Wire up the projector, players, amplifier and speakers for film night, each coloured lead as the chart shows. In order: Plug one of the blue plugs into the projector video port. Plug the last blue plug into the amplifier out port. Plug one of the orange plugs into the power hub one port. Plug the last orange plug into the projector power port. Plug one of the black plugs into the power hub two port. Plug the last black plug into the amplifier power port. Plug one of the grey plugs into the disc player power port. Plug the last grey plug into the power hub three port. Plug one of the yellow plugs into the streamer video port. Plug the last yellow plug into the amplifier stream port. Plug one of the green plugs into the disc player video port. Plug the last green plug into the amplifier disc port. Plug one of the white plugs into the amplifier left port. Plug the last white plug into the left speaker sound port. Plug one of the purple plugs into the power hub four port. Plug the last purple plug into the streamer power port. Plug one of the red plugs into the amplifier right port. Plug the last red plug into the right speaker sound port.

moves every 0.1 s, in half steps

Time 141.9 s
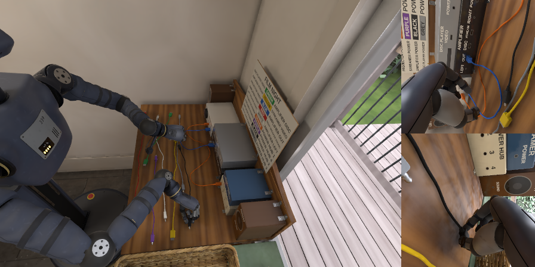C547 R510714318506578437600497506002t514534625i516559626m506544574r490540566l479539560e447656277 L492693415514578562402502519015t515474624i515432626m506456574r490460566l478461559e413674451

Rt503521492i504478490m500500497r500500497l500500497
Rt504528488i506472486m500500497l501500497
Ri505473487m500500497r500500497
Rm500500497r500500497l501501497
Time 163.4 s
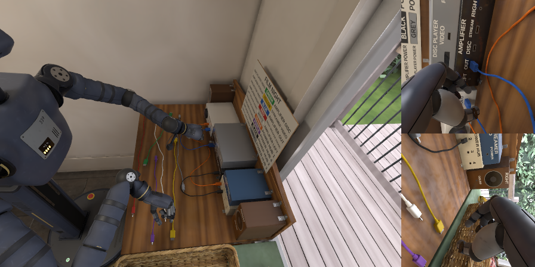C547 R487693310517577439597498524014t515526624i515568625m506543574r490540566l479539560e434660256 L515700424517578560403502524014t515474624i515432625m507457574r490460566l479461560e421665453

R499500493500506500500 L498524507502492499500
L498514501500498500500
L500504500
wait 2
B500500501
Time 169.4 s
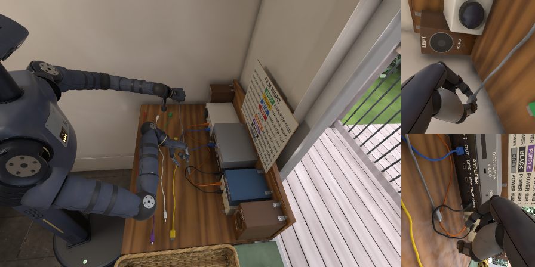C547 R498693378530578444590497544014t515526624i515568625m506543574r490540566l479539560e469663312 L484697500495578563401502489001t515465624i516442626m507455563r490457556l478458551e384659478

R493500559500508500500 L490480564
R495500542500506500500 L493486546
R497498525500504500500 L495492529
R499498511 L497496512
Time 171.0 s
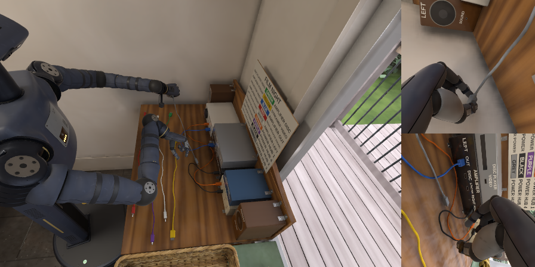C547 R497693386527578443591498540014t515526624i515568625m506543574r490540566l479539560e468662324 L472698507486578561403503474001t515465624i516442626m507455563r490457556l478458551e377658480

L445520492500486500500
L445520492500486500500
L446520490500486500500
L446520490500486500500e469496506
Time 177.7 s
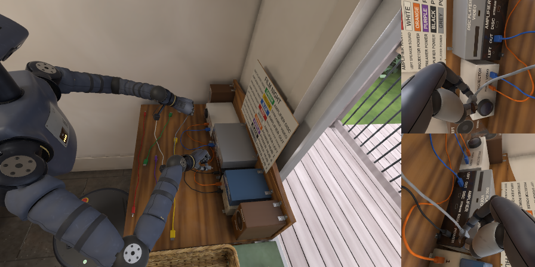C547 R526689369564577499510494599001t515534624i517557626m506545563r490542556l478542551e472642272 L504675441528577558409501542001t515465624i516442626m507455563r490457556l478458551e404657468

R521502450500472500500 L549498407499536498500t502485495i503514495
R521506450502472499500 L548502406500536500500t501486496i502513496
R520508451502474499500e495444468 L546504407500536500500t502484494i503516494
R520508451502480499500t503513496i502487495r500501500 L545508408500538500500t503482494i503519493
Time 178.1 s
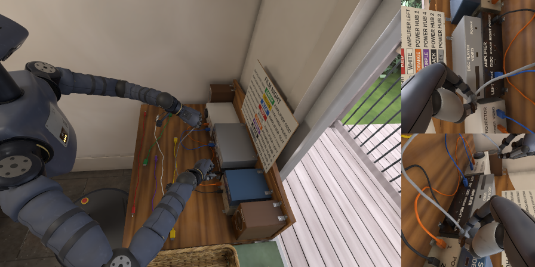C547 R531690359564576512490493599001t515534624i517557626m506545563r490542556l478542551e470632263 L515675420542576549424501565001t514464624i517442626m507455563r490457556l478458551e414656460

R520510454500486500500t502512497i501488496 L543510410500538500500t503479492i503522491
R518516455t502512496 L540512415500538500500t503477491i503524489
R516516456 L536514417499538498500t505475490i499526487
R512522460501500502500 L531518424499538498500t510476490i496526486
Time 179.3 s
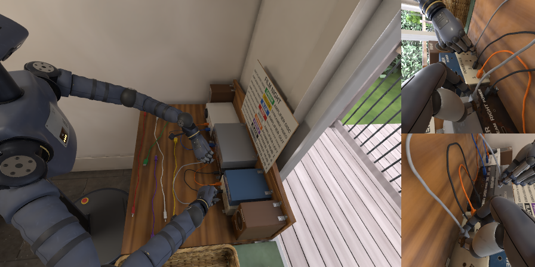C547 R535707339563576515486492599001t515535624i516557626m506545563r490543556l478542551e463636255 L530691380564576507489500599000t518464624i519442627m507455563r490457556l478458551e429652439

R517510499 L517510499i501513495
R515502503 L515500503i499515494
Lt502488496
hold
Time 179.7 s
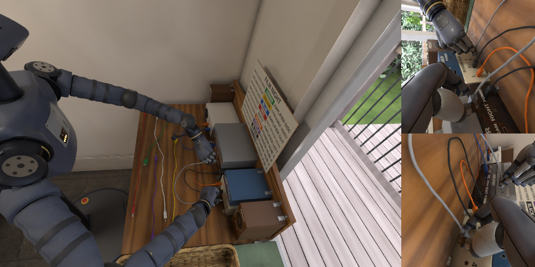C547 R538708339563576515486492599001t515535624i516557626m506545563r490543556l478542551e463638257 L532691380564576507489500599001t516465625i517442626m507454562r490457556l478458551e431652436

Li501513495
hold
hold
hold
R501496502 L504500502500500497500
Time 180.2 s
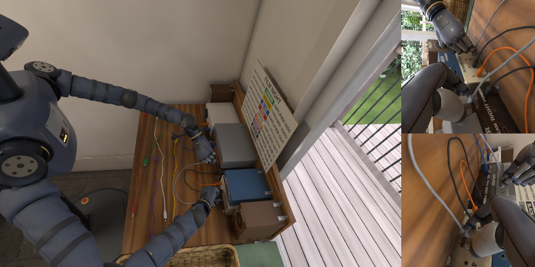C547 R538708339563576515486492599001t515535624i516557626m506545563r490543556l478542551e463638257 L532691381564576507489500599002t517465625i516442626m507454562r490457556l478458551e430652436

R504492502 L507498502501500494500
R506494501 L508498501501500494500
R506496501 L510498500
L507498499500500497500t500487496
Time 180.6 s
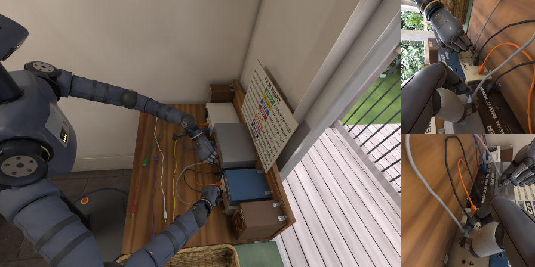C547 R539707339563576515486492599001t515535624i516557626m506545563r490543556l478542551e464638257 L534691381567574507489500599002t517465625i516442626m507454562r490457556l478458551e431652435

L503498500
L498500501
hold
hold
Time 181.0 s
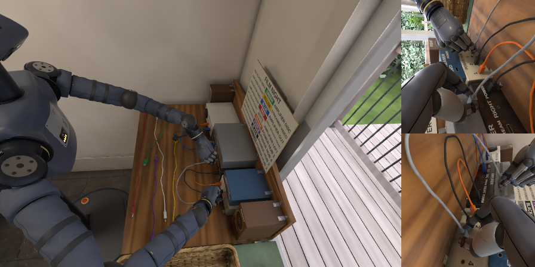C547 R539707339563576515486492599001t515535624i516557626m506545563r490543556l478542551e464638257 L535691381567574508489500599002t515465625i516442626m507454562r490457556l478458551e431652435

R503500500 L503500500
R506500501 L504500502
R507500502 L506500501
R507500502 L506500501
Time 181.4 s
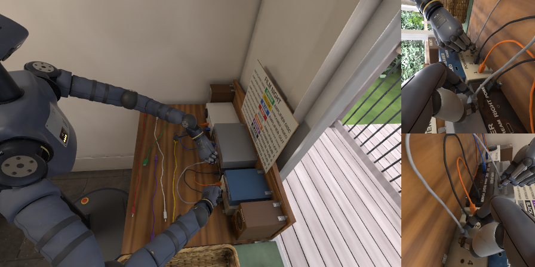C547 R540707340563576515486492599001t515535624i516557626m506545563r490543556l478542551e464639258 L535691381567574508489500599002t515465625i516442626m507454562r490457556l478458551e431652434

R508500501 L508500501
R510500500 L511500504t501485495i502515495
R510502500t500511496 Lt501482494i503517494m500501501
Rt501514495i503484494 L508502504500500500500t501480492i504520492
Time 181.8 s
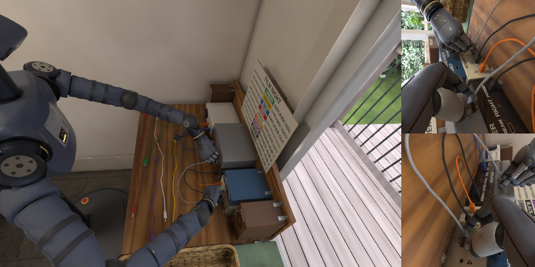C547 R541707340563576515486492599001t516535624i516557626m506545563r490543556l478542551e464640259 L536691381567574507489500599001t516465625i516442626m507455562r490457556l478458551e432651433

Rt501517494i504482493 Lt501477491i504522490
Rt501519493i504479491 Lt501475490i503525489
Rt502522492i503477490 Lt501474488i501528486
Rt502524490i502475488
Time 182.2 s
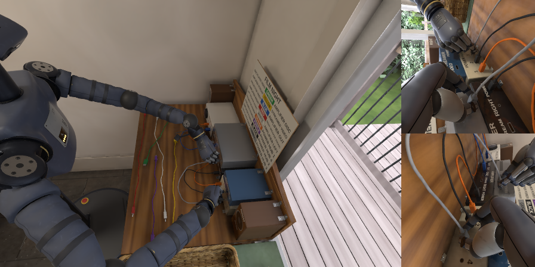C547 R541707340563576515486492599001t515535624i516557626m506545563r490543556l478542551e464640259 L536691381567574507489500599000t516464624i517442626m507455563r490457556l478458551e432651433

Rt503525490i505474488
Rt503525489
hold
Rt504531485i506468483 Lt504468485i506533482
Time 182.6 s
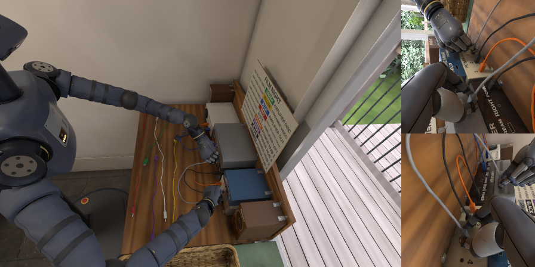C547 R541707340563576515486492599000t515536623i516557626m506545563r490543556l478542551e464640259 L537691381567574507489500599000t516464624i517442626m507455563r490457556l478458551e432651433

R510500500t505533483i507465480e505494503 L510502503t504465482i506536479e504490499
R514500499t505534483i507465479 L512502503i507536479e509486498
R519500498 L517500505e509484495
R522502498 L521502507e510486490
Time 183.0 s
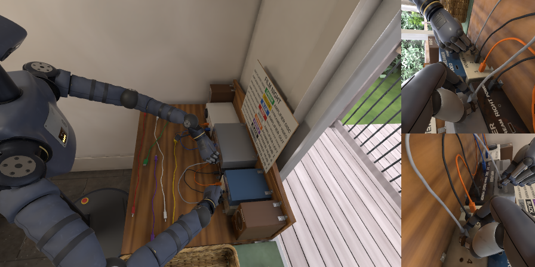C547 R542707340563577515485492599000t515536623i516557626m506545563r490543556l478542551e465639259 L537691381567574507490500599000t516463624i516442626m507455563r490457556l478458551e433649433

R526502497 L522504508e508486488
R524504499 L523506510e508488488
hold
R520502497
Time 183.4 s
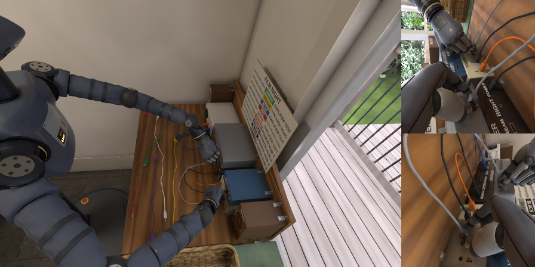C547 R543707340562577515485492599000t516536623i517557626m506545563r490543556l478542551e466640260 L538691381567574507490500599000t518463624i516442626m507455563r490457556l478458551e434647431

hold
hold
R520500497 L512502506t500476490i504526488
R520498497 L507500502t500494498i501506498
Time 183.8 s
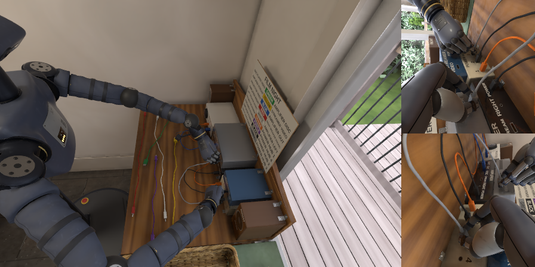C547 R543707340562577516485492599000t516536623i517557626m506545563r490543556l478542551e466640260 L538690381567574507490500599000t518463624i517442626m507455563r490457556l478458551e434647432

L506502501t500501500i500499500
R519498495 Lt500502500i499498500
L496504498t500503500i499498500
L482504497t499505500i499495499m500500501r500501501l500500501
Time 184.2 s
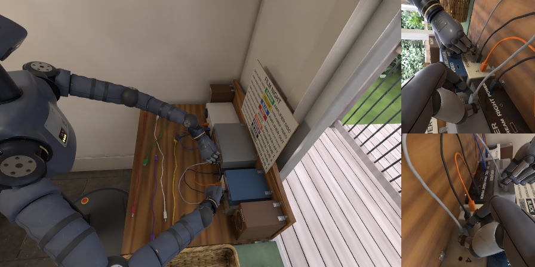C547 R543707340562577516485492599000t516536623i517557626m506545563r490543556l478542551e466640260 L537690381567574507489500599005t519467624i516439626m507455563r490457556l478458551e433648434

L472506497t498506500i499496499m500500502r500502504l500501504
L472506497t497504500m499501507l501503504
L483508498t497501500m499501505r500501506l500501504
L496506498m500502505l500500502
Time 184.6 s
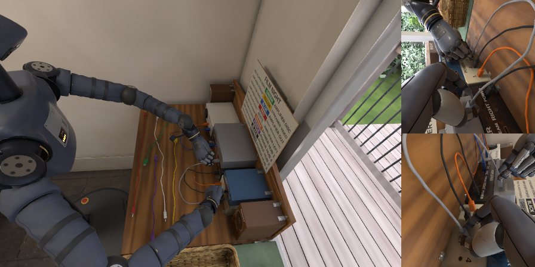C547 R543707340562577515485492599000t516536623i517557626m506545563r490543556l478542551e466640260 L531691381567574507489500599010t516471624i515435625m506457569r490459561l478460555e430650439

Li500501500m500501504r500500504l500500502
hold
Lm500500502r500500502l501500502
Lm500499502
L506502501r500501501l500500502
L507504499r500501501
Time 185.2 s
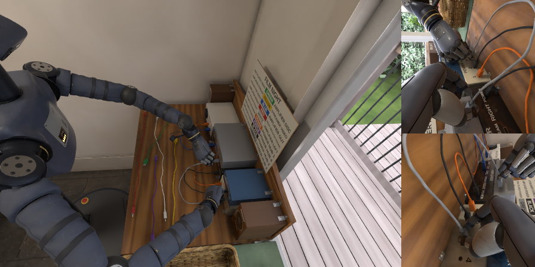C547 R543707340562577515485492599000t516536623i517557626m506545563r490543556l478542551e466640260 L531691380567574507489500599009t515471624i515436625m506457573r490459565l479460558e430650439

L507504499
Ll501500501
Lm500500501
hold
Lt500496500i500504500
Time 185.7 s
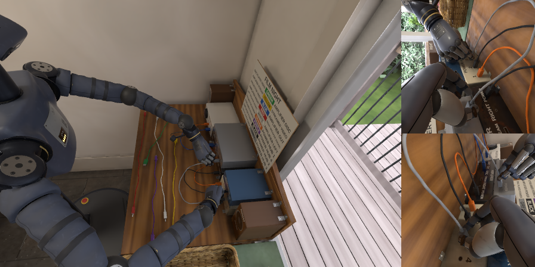C547 R543707340562577515485492599000t516536623i517557626m506545563r490543556l478542551e466640260 L532691380567574507489500599009t515471624i515436625m507457574r490460566l479460560e431650439

L504506502
L502506503i500505500
L502506503t500497500i501504500
Lt500497500
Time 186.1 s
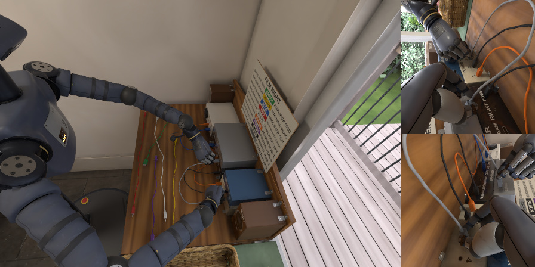C547 R543707340562577515485492599000t517536623i517557626m506545563r490543556l478542551e466640260 L532692381567574507489500599002t515466624i516441625m507457574r490460566l479460560e430650439

Lt500501500i500501500
Lt500491497i501511496m500500498r500500499l500500499
Lt500499500i500501500m500499500r500499500l500501500
L507502499t501491498i502508497m500500499r500500499l500500499
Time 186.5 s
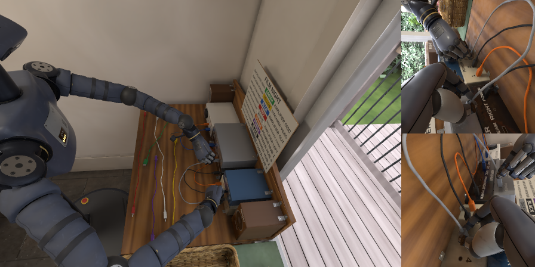C547 R543707340562577515485492599000t516536623i517557626m506545563r490543556l478542551e466640260 L532692381567574507489500599000t515463623i516445625m507456574r490460566l479461559e430650439

L510502500t502482493i503517492m500500497r500500497l500500497
L513502500t502477490i504522489l501500497
L515502503t502480492i504520491m500500497r500500497l501500497
L518502503t502482493i504518492m500500497r500500497l501499498
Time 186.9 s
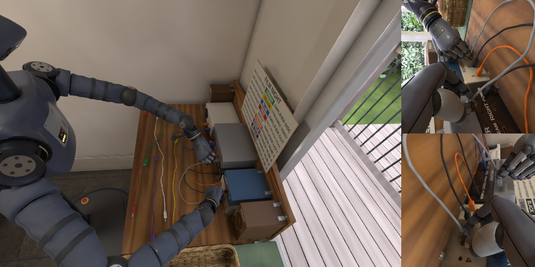C547 R543707340562577515485492599000t516536623i517557626m506545563r490543556l478542551e466640260 L532692381567574507489500599000t516462623i516446624m507456570r490460562l479461556e431650438

Lt502483494i503517493m500500497l500500498
Lt501485495i503515494m500500497r500500497l500500498
Lt501487496i502513495m500500497l500500498
Lt501489496i502511496m500500497r500499497l500499498
L517500505t500492497i501508497m500500497l500499498
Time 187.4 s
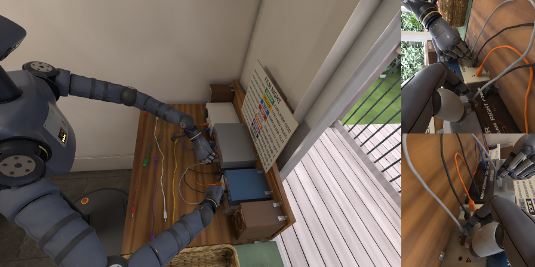C547 R543707340562577515485492599000t516536623i517557626m506545563r490543556l478542551e466640260 L533692381567574507489500599000t517462624i516446625m507456566r490460558l479460553e431650437

L518498503t499494498i501506498
L521498504m500499498r499499499l500499499
L521500504t497493498i500507498
L521502507t497496499i500504499m500499500r499498500
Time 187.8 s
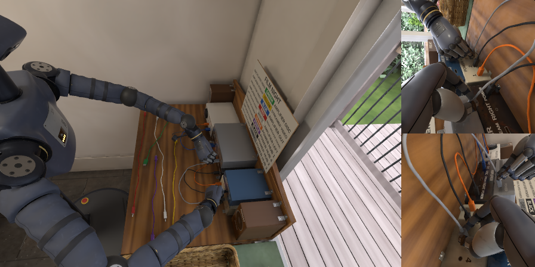C547 R543707340562577515485492599000t516536623i517557626m506545563r490543556l478542551e466640260 L533691380566574507490500599000t518462623i517447624m507455563r490459557l478459551e432649436

Lm500500502r500499501l500500501
L520502509
hold
hold
L523502510t497496499i500503499
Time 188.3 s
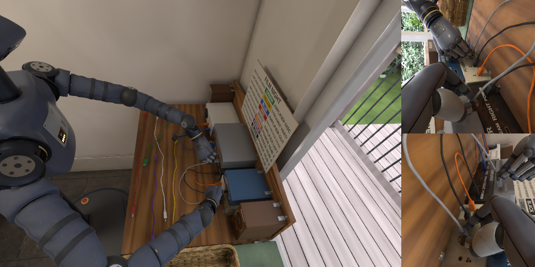C547 R543707340562577515485492599000t516536623i517557626m506545563r490543556l478542551e466640260 L534691380566574507490500599000t519462624i517447625m507455565r490458558l478459552e432649436

L527502512i500502499
L530500515t497497499m500500501r500500501l501501501
L532502515
L532502515t496495499i500504499
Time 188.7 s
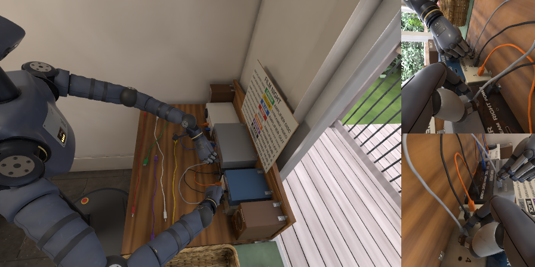C547 R543706340562577515485492599000t516536623i517557626m506545563r490543556l478542551e466640260 L534691380566575506490500600000t520462623i517447624m507455566r490458558l479459553e432649435

hold
Lm500501501r500501501l500500501
Lm500501502
Lr500500501l500500501
hold
L534504517
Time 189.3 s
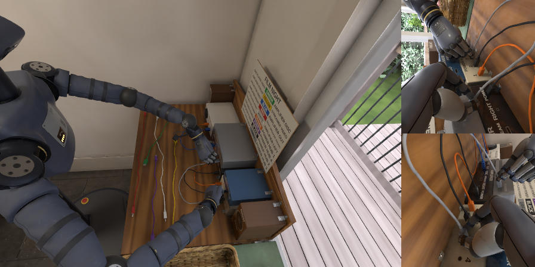C547 R543706340562577515485492599000t516536623i517557626m506545563r490543556l478542551e466640261 L534691380566575506490500600000t520462624i517447624m507456568r490458560l478460554e433649434

L536504520m500500499r500500499
L535506518l501500499e510486487
L539508520m500499498r500500498e512484486
L539510520m500499498e510488484
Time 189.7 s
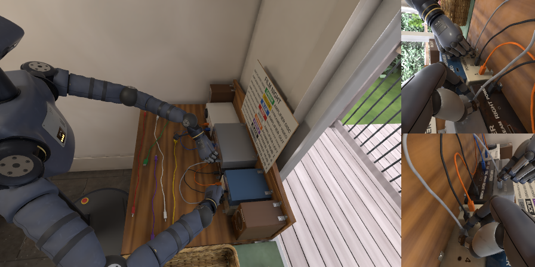C547 R543706340563577515485492599000t516536623i517557626m506545563r490543556l478542551e466640261 L535690381566575506491501600000t520463624i518448624m507456567r490458559l479460554e433647434

Lt496495498r500499499l500499499
hold
Lt496493498m500500499
Lt497490497i500506498r500500499l500500499
Lt497487496i501509497m500500499
L540512522t497486495i501510496m500500499r500499498
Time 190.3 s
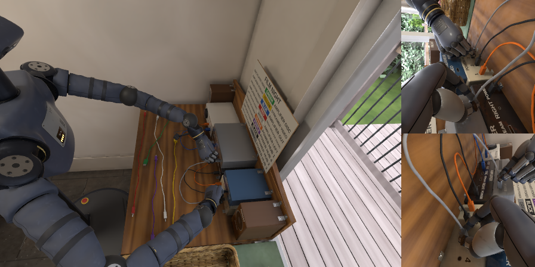C547 R543706340563576515485492599000t516536623i517557626m506545563r490543556l478542551e466640261 L535690381566575506491501600000t520463624i518449624m507455564r490458557l478459552e434646434

L543512522m500500499
Lt497487496i500509497m500500499l500499499
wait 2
Lt497487496i501507497m500500499
Rt502527488i505470485 L541512523t497488496i501506497
